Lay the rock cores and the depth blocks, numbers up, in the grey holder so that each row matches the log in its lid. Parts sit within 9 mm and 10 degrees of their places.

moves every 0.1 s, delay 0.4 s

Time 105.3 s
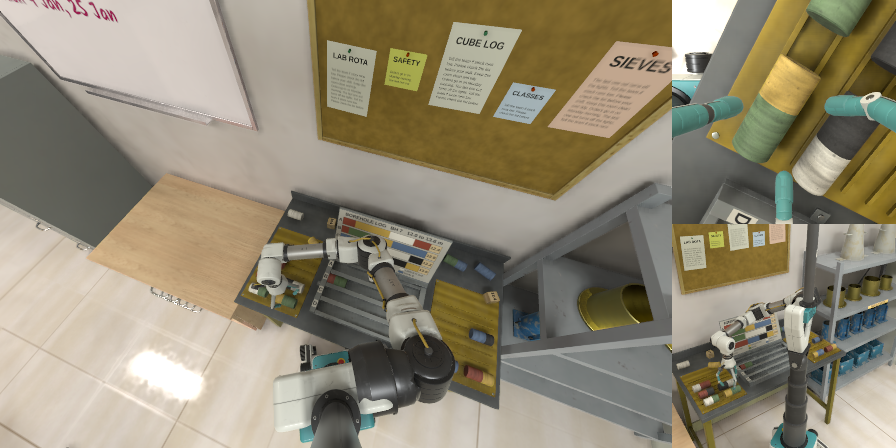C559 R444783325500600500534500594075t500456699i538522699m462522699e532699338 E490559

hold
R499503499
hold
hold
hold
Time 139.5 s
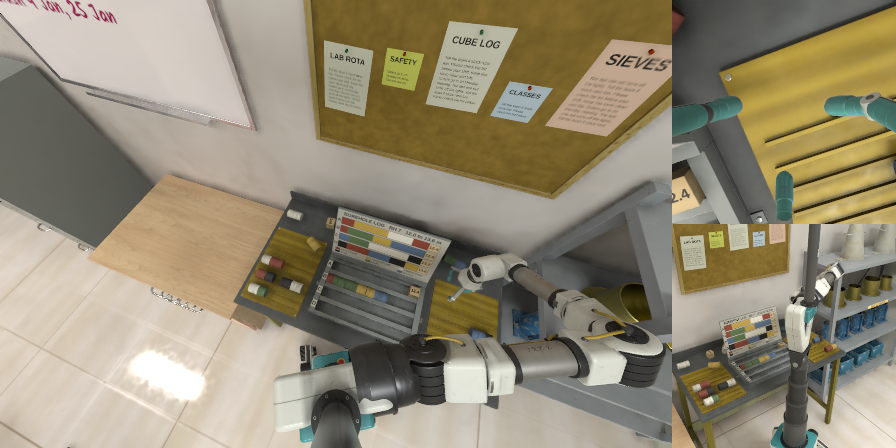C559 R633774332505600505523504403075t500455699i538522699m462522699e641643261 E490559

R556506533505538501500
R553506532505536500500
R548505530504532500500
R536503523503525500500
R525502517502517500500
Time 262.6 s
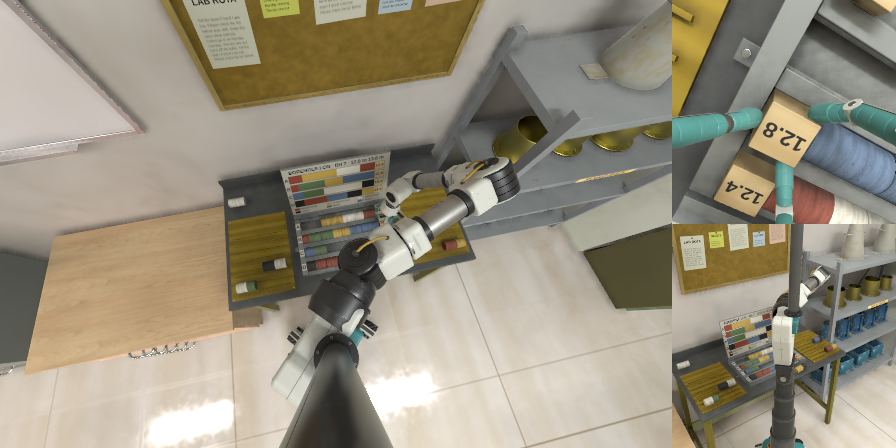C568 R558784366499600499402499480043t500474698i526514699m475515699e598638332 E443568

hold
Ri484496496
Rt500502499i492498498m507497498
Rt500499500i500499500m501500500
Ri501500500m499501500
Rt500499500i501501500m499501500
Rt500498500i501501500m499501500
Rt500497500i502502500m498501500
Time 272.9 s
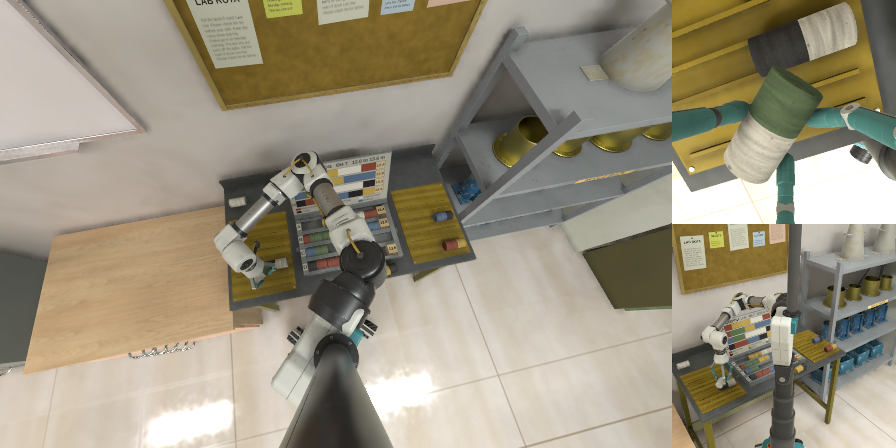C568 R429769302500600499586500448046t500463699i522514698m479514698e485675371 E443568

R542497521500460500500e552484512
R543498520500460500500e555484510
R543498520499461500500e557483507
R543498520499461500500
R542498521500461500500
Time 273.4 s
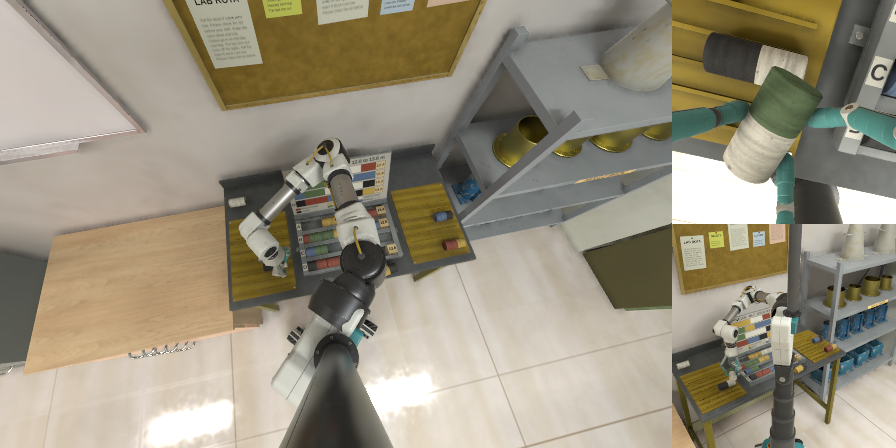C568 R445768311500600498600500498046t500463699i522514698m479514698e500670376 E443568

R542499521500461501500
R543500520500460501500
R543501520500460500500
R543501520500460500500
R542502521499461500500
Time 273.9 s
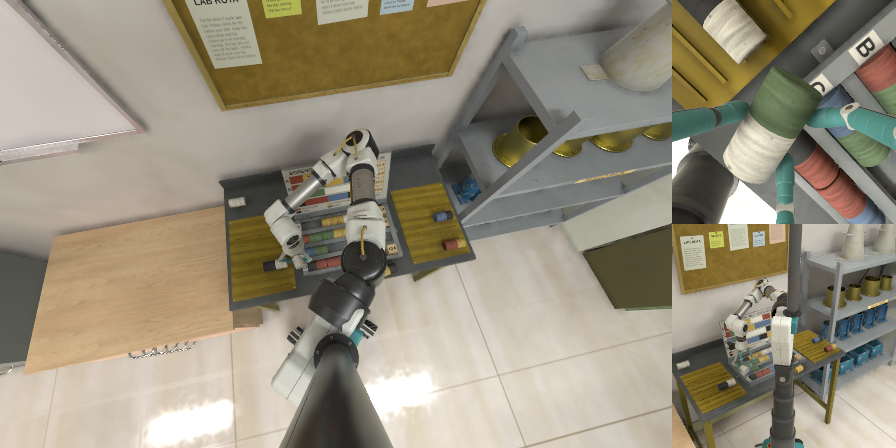C568 R465768321500600498581501559046t500463699i522514698m479514698e528663378 E443568

R542502521499461501500
R543502520499461501500
R540503519500463501500
R536502517500466501500
R528502514500473500500
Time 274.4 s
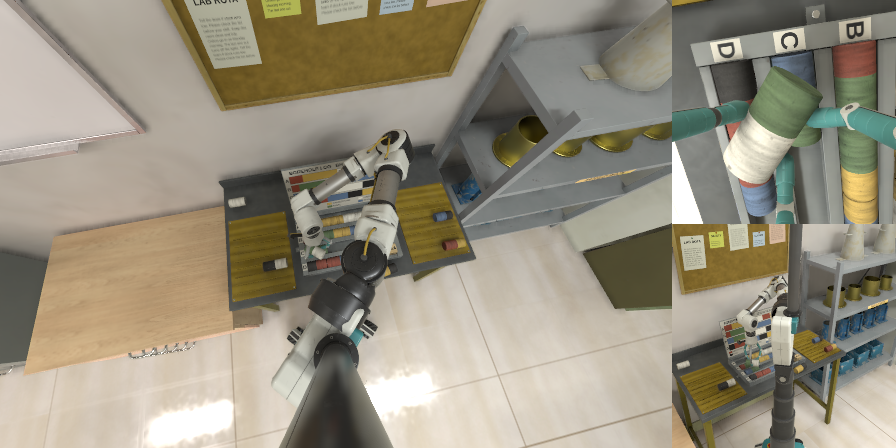C568 R481769330501600497540502592046t500463699i522514698m479514698e549660373 E443568

R520500509500481500500
R511500504500489500500e518498487
Re511500492
hold
hold
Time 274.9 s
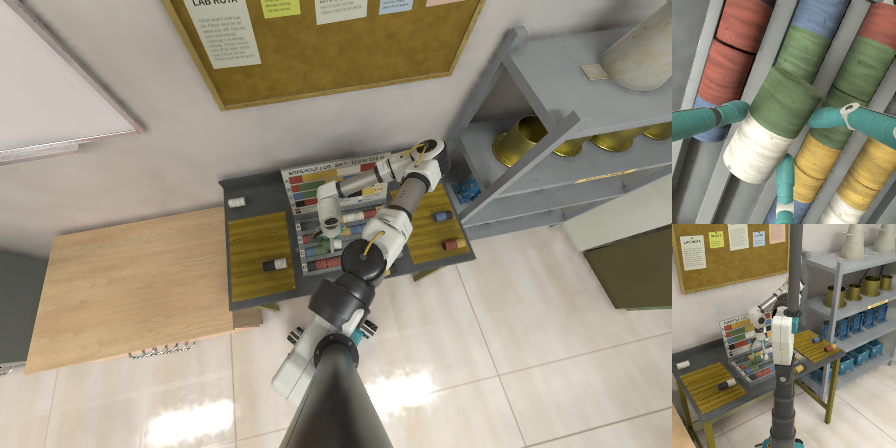C568 R497771338501600497489503599046t500463699i522514698m479514698e572657362 E443568

hold
R501503500500501500500
R502509500
R503518500500501500500
R502524499
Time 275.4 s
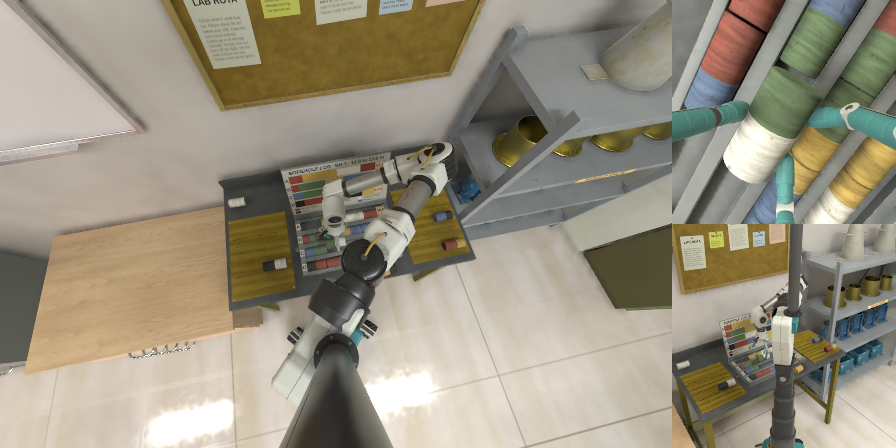C568 R500771340501600497479504598046t500463699i522514698m479514698e575657359 E443568

R501526498
R501524498
R499520498
R498516497
R496511497
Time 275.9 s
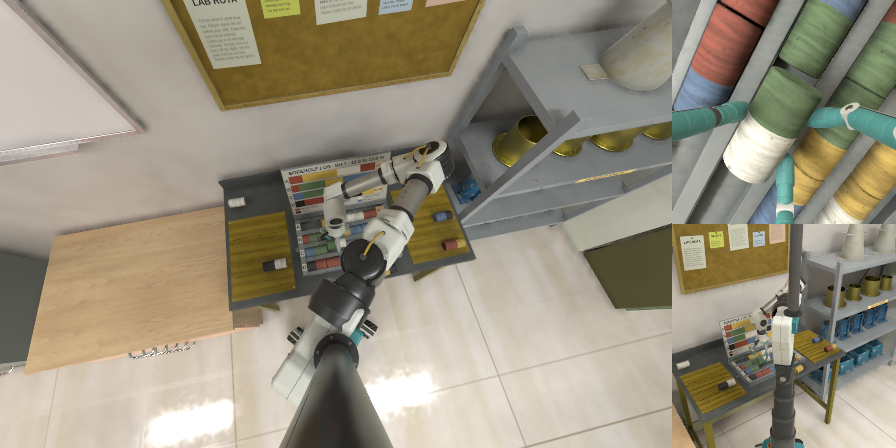C568 R501779340501600497480504598046t500463699i522514698m479514698e571658362 E443568

R495506497
hold
hold
hold
R501498498
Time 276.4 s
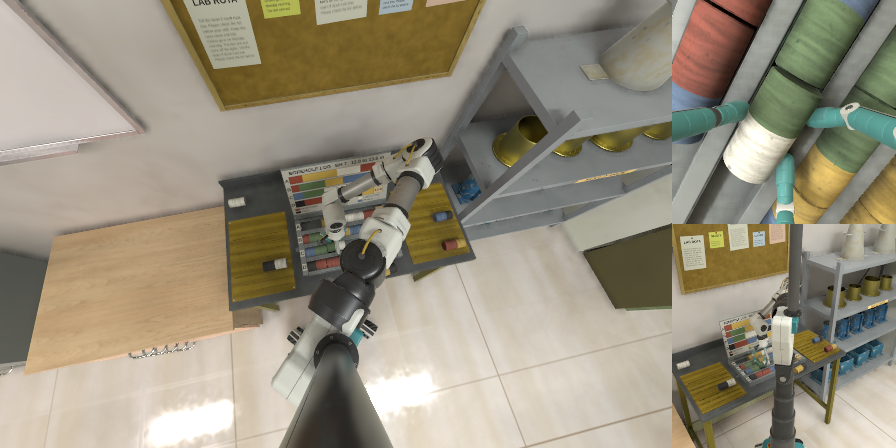C568 R500787340501600497480503598046t500463699i522514698m479514698e566659366 E443568

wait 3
R500499498t500518496i495491497m504492498
R500499497t500506499i499496499m501496499
R501499497t500499500i501500500m499500500
Rt500499500
Rt500499500i503500500m498500500
R500498498t500498500i503501500m497501500
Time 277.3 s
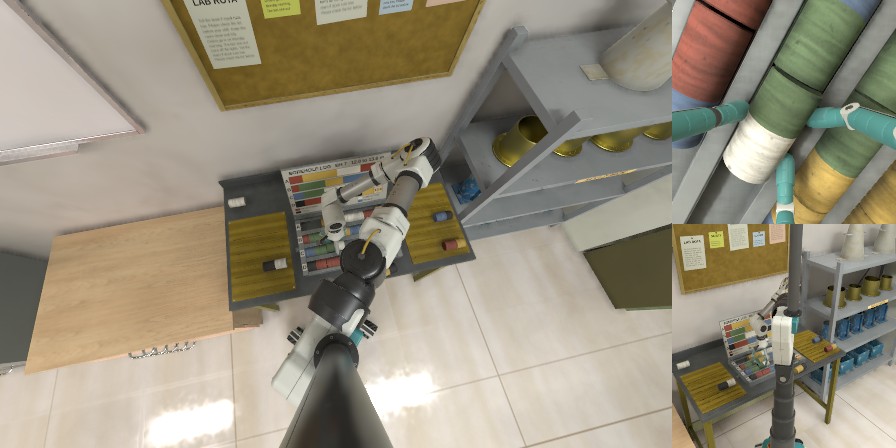C568 R499787340501600497480503598046t500463699i521514698m479514698e565660366 E443568

R500492498t500494500i507504500m493504500
R500483499t500492500i513507501m487507501
R500469499t500495500m488506501
R499459500501501500500t500499500i508503501
R494458501501504500500t500503500
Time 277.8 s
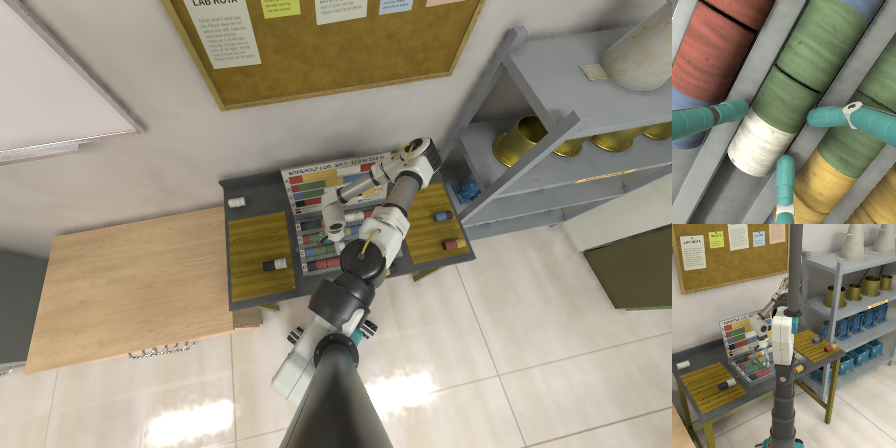C568 R500787339501600497480504598051t500460699i524515698m477515698e565660366 E443568

R487463503502509500500
R475474506502518500500
R463483509504527501500
R454491511504534501500
R450496512505537501500
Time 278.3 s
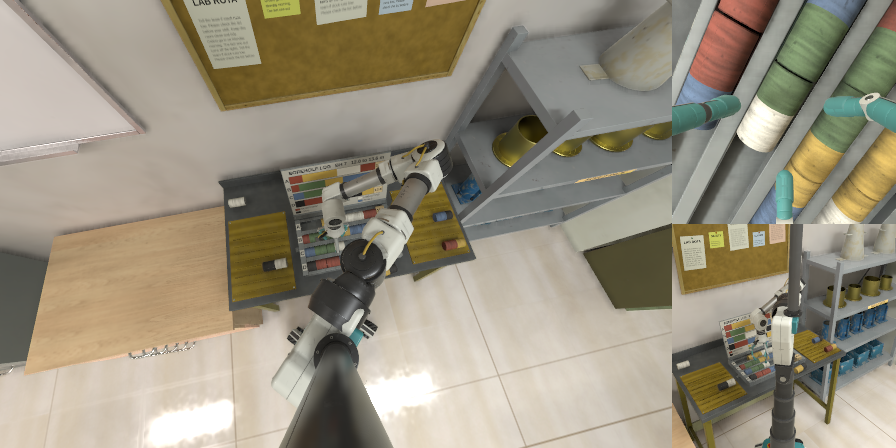C568 R499775340501600497482503598075t500455699i537522699m463522699e572657362 E443568

R447499512505538502500
R447501512505539503500
R447502512505539504500
R449502512505539504500e449505514
R449502512505539505500e451505511
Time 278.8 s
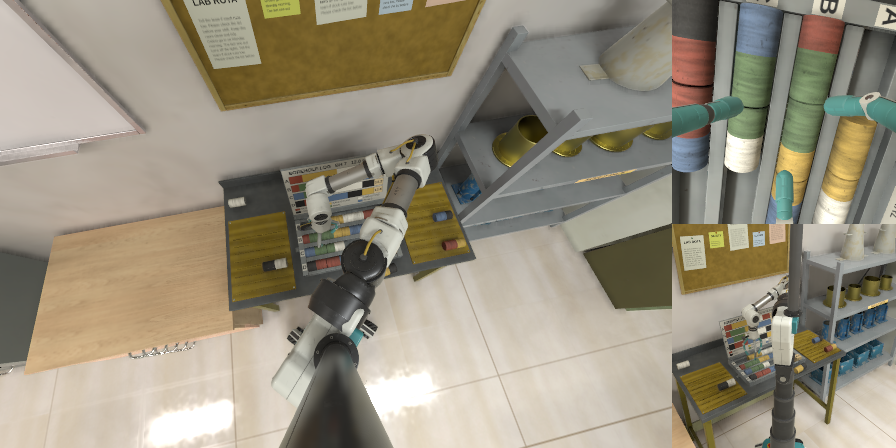C568 R484768344500600502521498598074t500456699i538522699m463522699e560658369 E443568

R448502512505539506500e452503509
R448502512505539507500
R448502512504539507500
R448503513504539507500
R448503513504539508500
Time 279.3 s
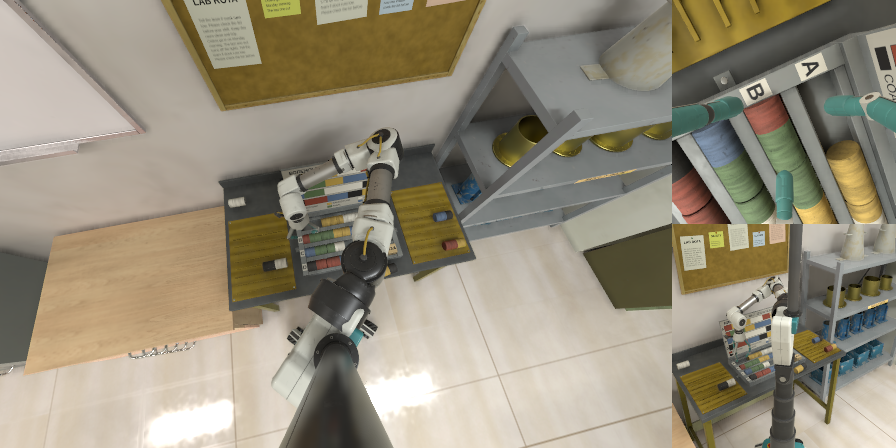C568 R462769351499600510571494570074t500456699i538522699m463522699e537661377 E443568

R448504514504538509500
R448504515504538509500
R448504516504538510500
R447504518504538510500e459510492
R447505520504538511500
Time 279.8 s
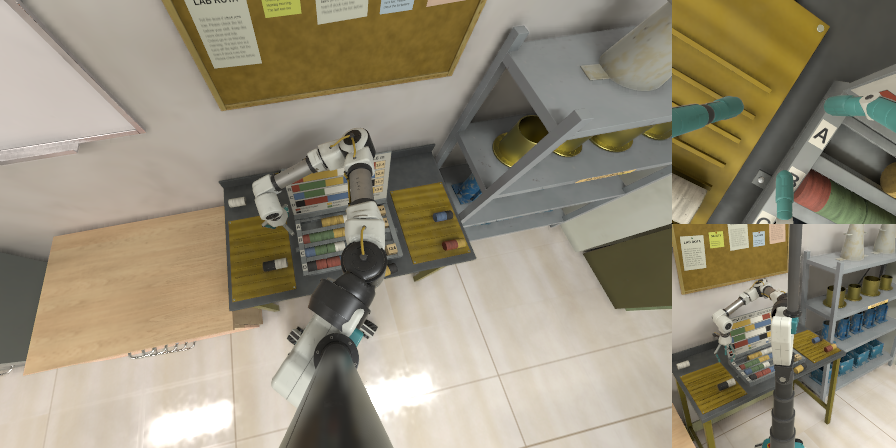C568 R439770358497599517598500519074t500456699i538522699m463522699e516664378 E443568

R446506524504538512500
R446507527503537512500
R445508529503537513500
R445508530503537513500
R445508531503536514500
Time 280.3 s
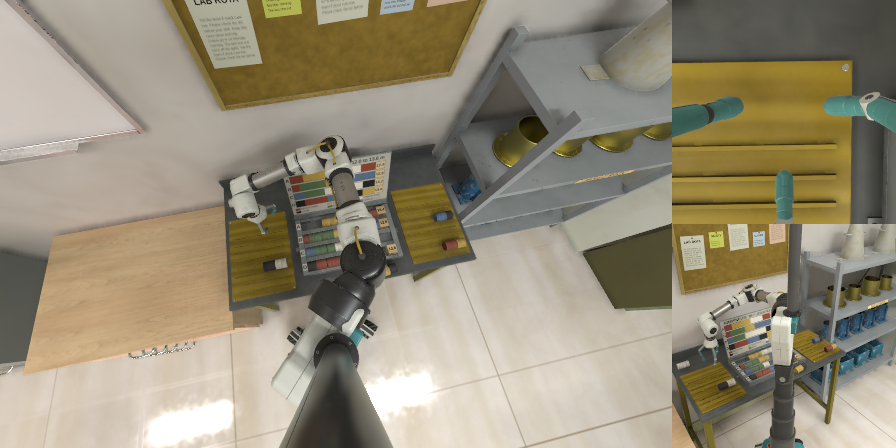C568 R416773366496597524592513463074t500456699i538522699m463522699e498669375 E443568

R448508530503534513500
R453507529503531513500
R463505522503524510500
R475503516502517508500
R486500508502509505500
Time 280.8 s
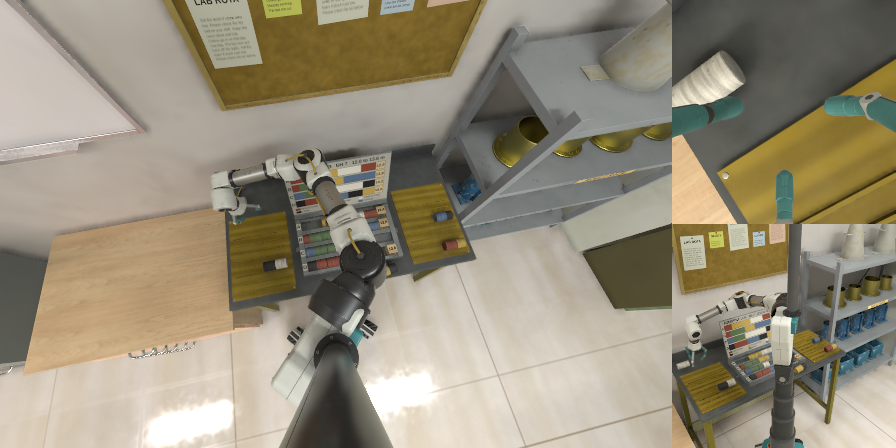C568 R390777381494595532550530419074t500456699i538522699m463522699e476678366 E443568

hold
hold
hold
R501499499500500500500
hold
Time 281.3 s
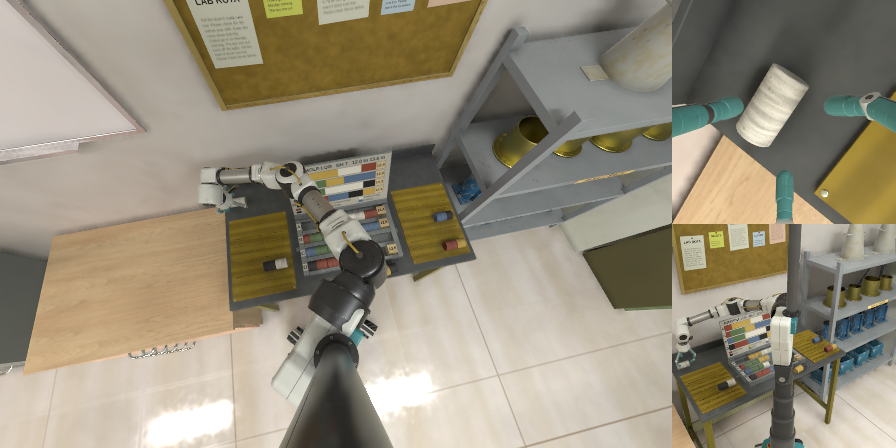C568 R377779390493593536520537409074t500456699i538522699m463522699e467680359 E443568

hold
hold
R499504500
R498511502500501501500
R498521505
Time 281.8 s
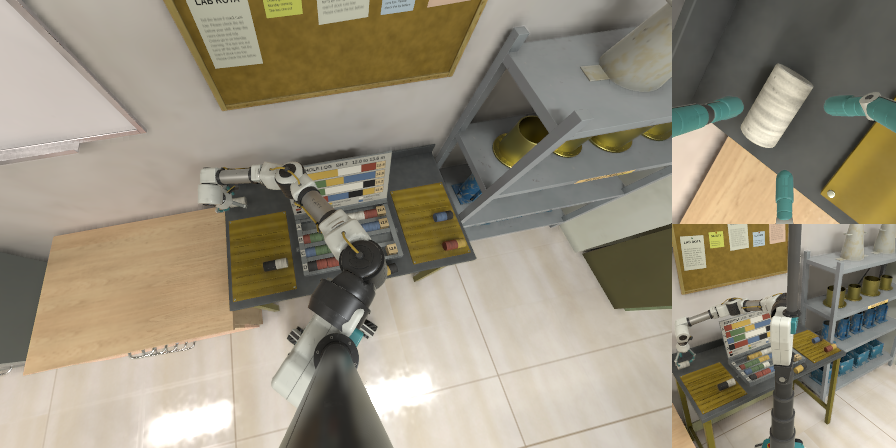C568 R377779390492593536520537409074t500456699i538522699m463522699e467680359 E443568

R498526508
R498526509
R499523508
R500517505
R500511504
R500506501
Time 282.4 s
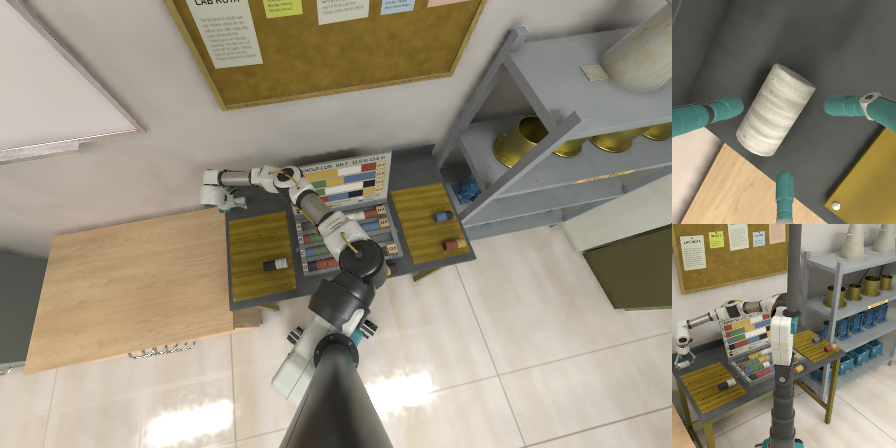C568 R376787392492593536519537409074t500456699i538522699m463522699e464685355 E443568

hold
hold
R501498499
hold
Ri500501500
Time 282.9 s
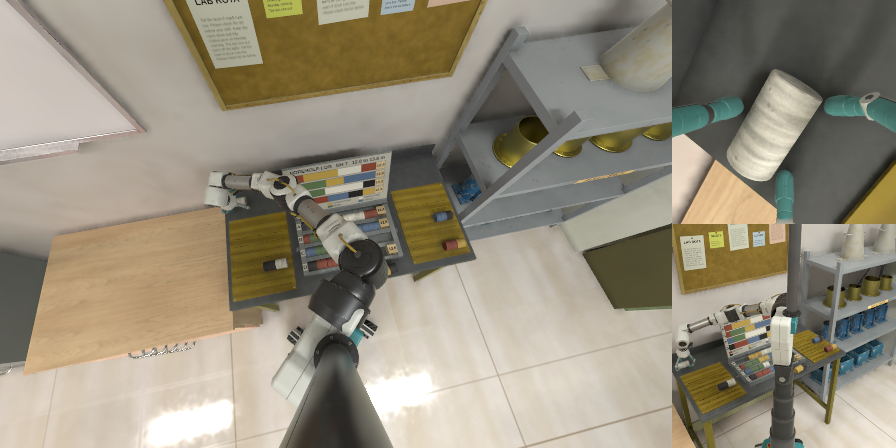C568 R376793395492593536519537409074t500456699i538522699m463522699e462688352 E443568

hold
hold
R501497499
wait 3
Rt500502500i498498500m502498500
Rt500508500i493495500m507496500
Rt500512500i490494500m510494500
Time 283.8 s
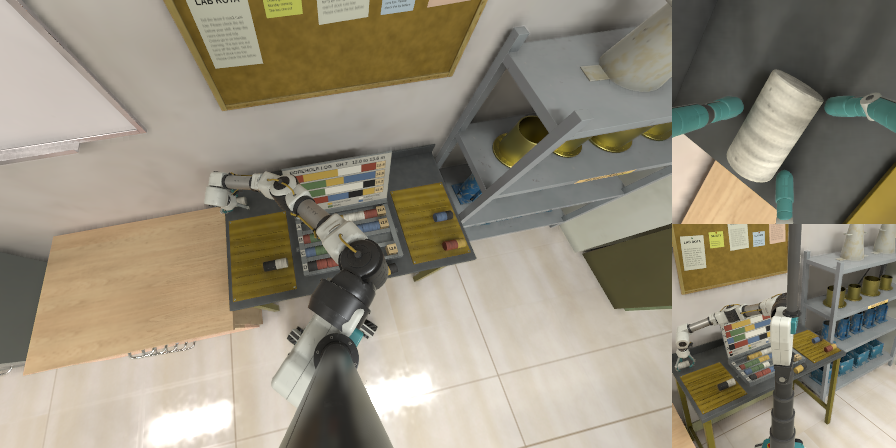C568 R376793395492593536519537409074t500456699i538522699m463522699e462688352 E443568

Rt500512500i490494500m510494500
Rt500501500i498499500m501499500
Rt500506498i492494497m507494498
Rt500514496i484488495m516489495
Rt500518495i482487494m519487494
R501497498t500522495i483485495m517486495
R501491495t500522495i487485496m511485496
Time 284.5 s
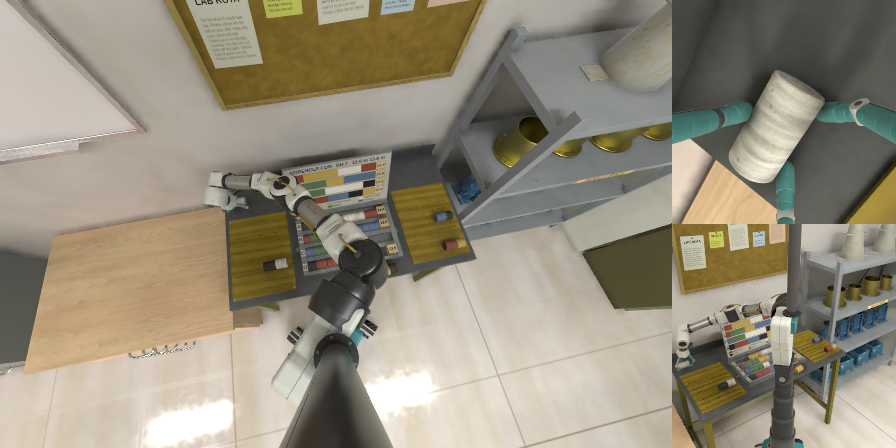C568 R376793395492593536519537409056t500465700i529518700m471518700e462688352 E443568

R502483492t500520496i490484496m509484496
R503469487i491483496m509483496
R505459483
R511454481500496498500i492483496m508483496
R519456480500491496500e523474524
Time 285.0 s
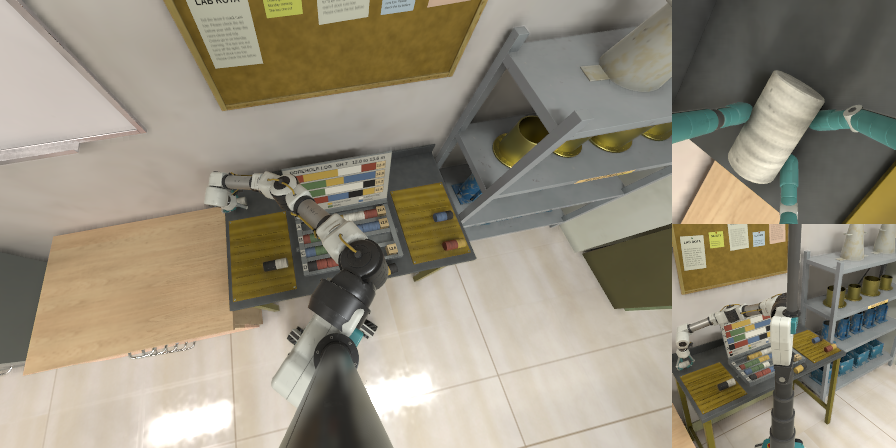C568 R376793395492593536519537409045t500466699i521517698m480517698e462688353 E443568

R534460480499482492500i493483496m506483496
R547464480498473489500
R558468480498467487500
R562471480497464486500i494483496m505483497
R563475480497463486500
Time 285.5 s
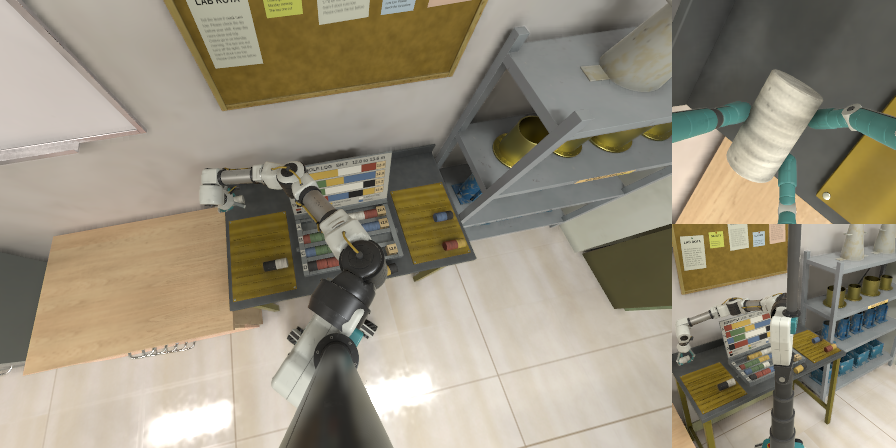C568 R379778389492593536523537410045t500464699i521515698m479515698e470679361 E443568

R563478480497463486500i496483497m504483497
R562479480497463487500
R562481480497462488500
R562483481497462489500e555484508
R562485481497462489500e555486505
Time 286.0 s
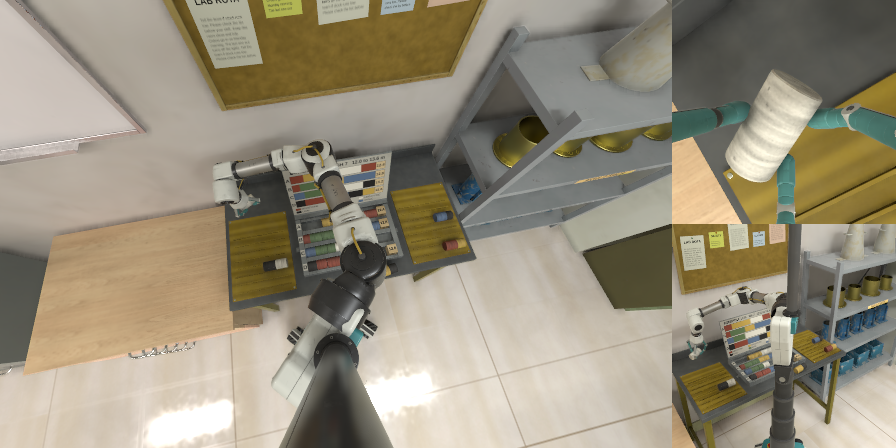C568 R402765380493595530566527430046t500464699i521515698m479514698e491669374 E443568

R562486481496462489500e556487502
R562488480496462490500e559489499
R562489481496462491500
R562491480496462492500
R562492480496462492500
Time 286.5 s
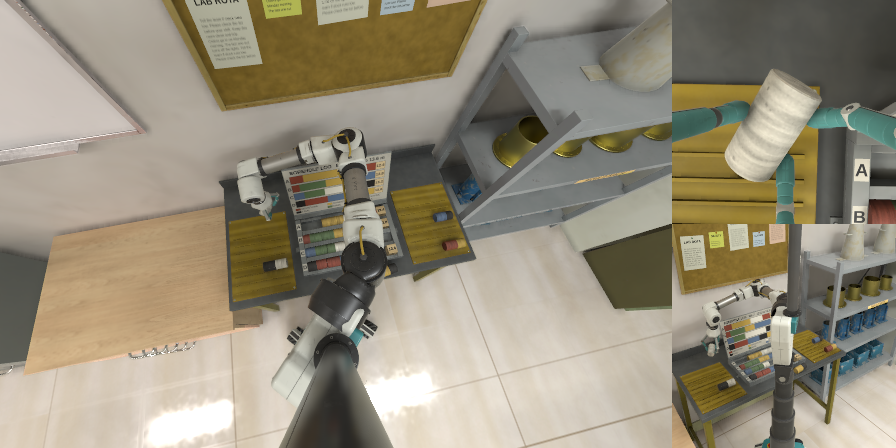C568 R431758371495597522598509483046t500463699i521514698m478514698e519661379 E443568

R562494480496462492500
R562497481496461493500
R562501481496461494500
R562505481496461495500
R562509480496461495500
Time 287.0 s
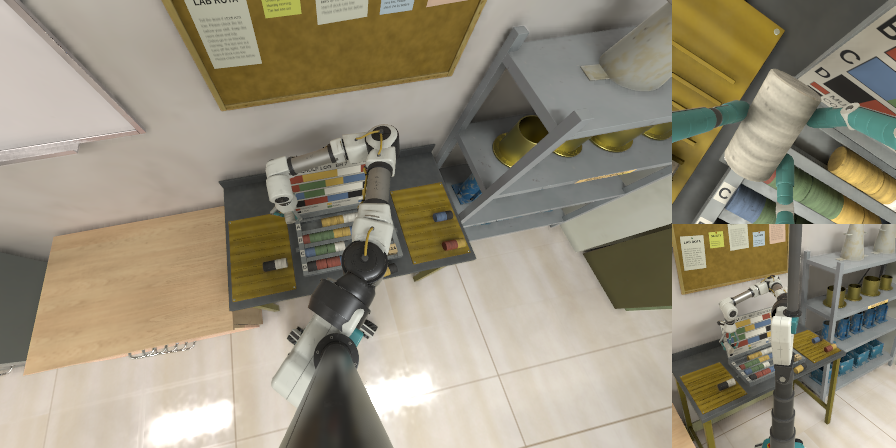C568 R455755364496599515594499533046t500463699i521514698m478514698e539658376 E443568

R561513481496461496500
R561516480495461496500e557492461
R562519481495461497500e553490459
R561521481495461497500e548490458
R558522482495463498500
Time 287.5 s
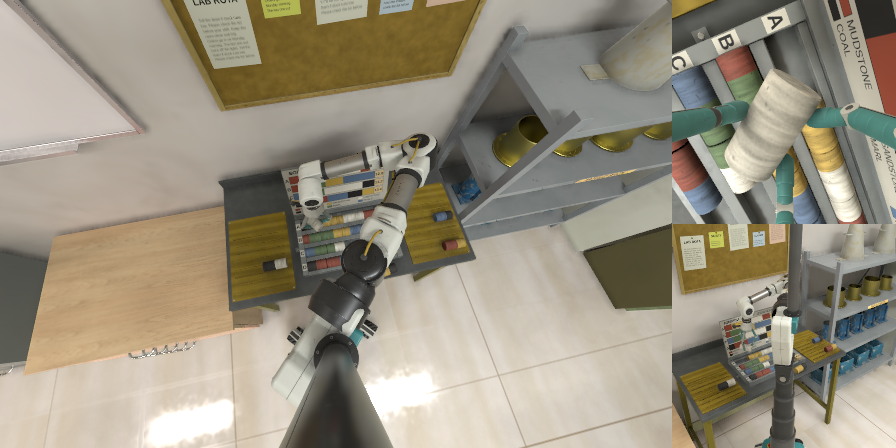C568 R481756356498600508560495580046t500463699i522514698m478514698e565656366 E443568

R553521483495466499500
R541516487496474499500
R529511490498481499500
R515505494
R506501497499495500500
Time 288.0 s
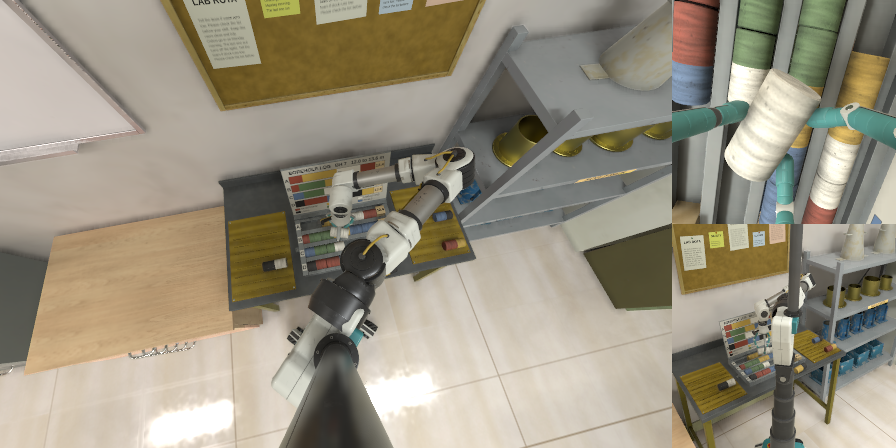C568 R507765348500600500507500600046t500463699i522514698m478514698e586652350 E443568

hold
Rt500524494i497484497
hold
hold
hold
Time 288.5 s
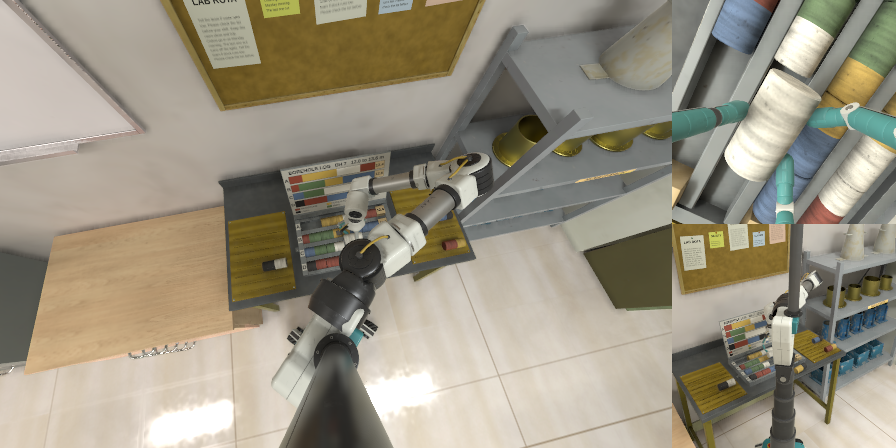C568 R520771344501600497480503598046t500463699i522514698m478514698e592647343 E443568

hold
R498499499
R497500499
hold
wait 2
R501503498501500500500
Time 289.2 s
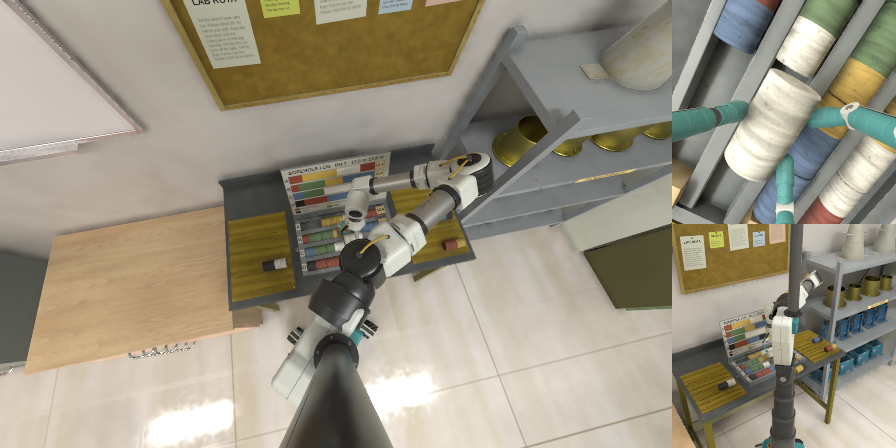C568 R519771345501600497480504598046t500463699i522514698m479514698e592647343 E443568

R502509498501500501500
R502518497e496505505
R501524498e492509510
R500526498
R500524498
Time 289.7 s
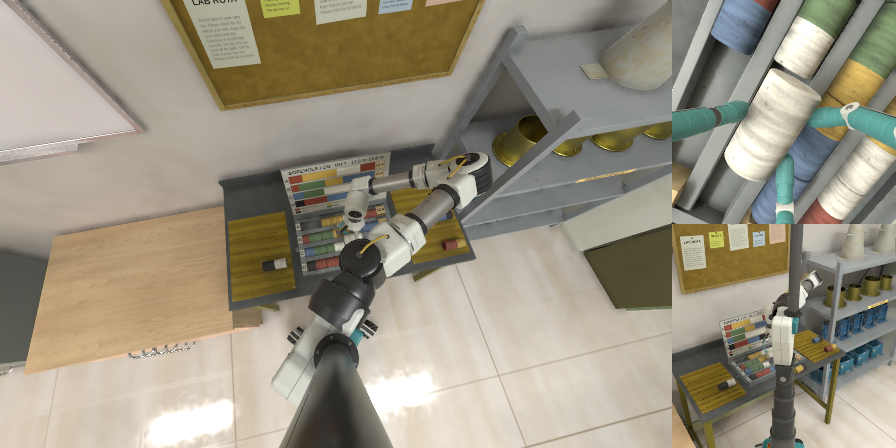C568 R519772345501600497480503598046t500463699i522514698m479514698e591648344 E443568

R499520498
R498515498
R497510498
R496506498
R497503497
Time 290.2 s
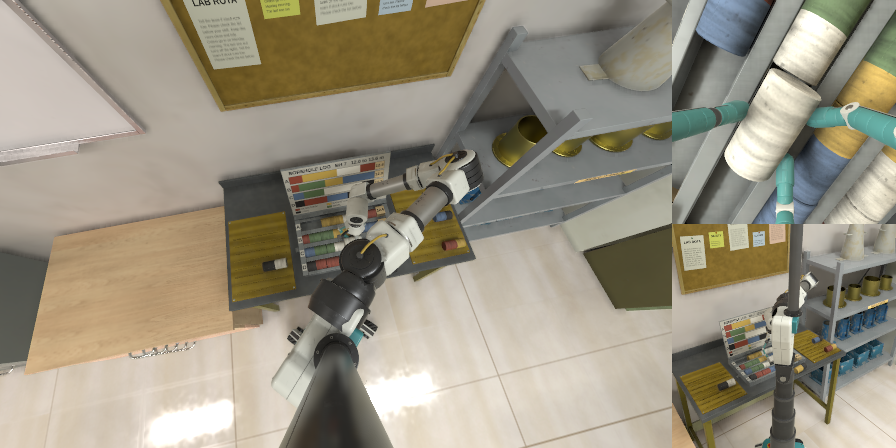C568 R520784344500600497480503598046t500463699i522514698m479514698e586652350 E443568

hold
R499499498
R500498499
hold
hold
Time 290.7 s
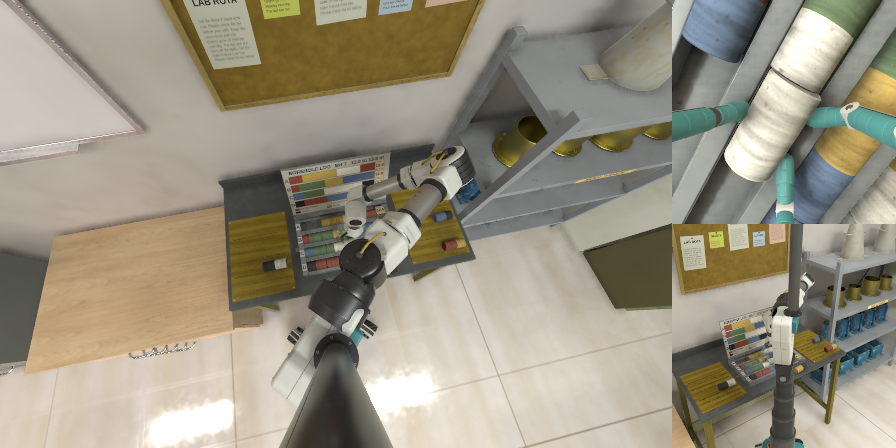C568 R519787344500600497480503598046t500463699i522514698m479513698e583653353 E443568

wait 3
R500498498
hold
hold
R500499498t500512498i498493499m502493499
R500499497t500501500i500500501m500500501
Rt500499500i501500500m499500500
R500499497t500499500i502500500m498500500
Rt500499500i503500500m497500500
R500498498t500497500i504502500m496502500
R500492499t500495500i510506501m489506501
R500483499t500497500i510505501m489505501
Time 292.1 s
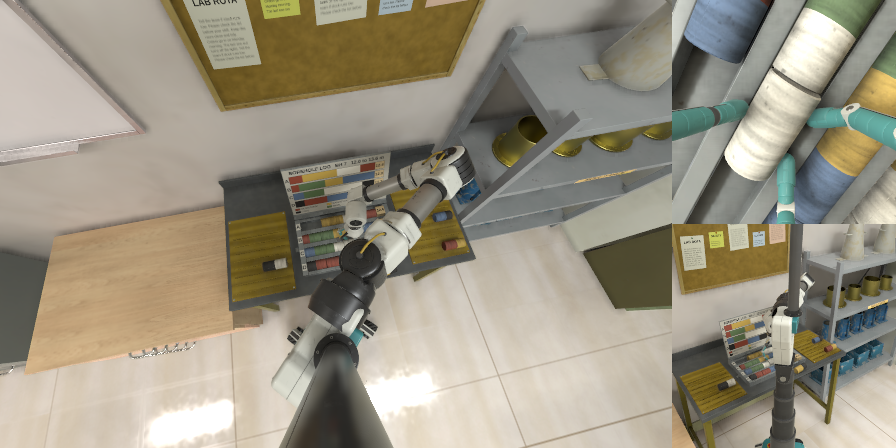C568 R519787344500600498480502598048t500461700i522515699m478515699e583653353 E443568

R499471499t500500501
R500461500t500502500i503501500m497501500e524489473
R503461502500501500500t500502500e526487470
R510466506500503500500e525487468
R523476514499508499500i501500500e525486466
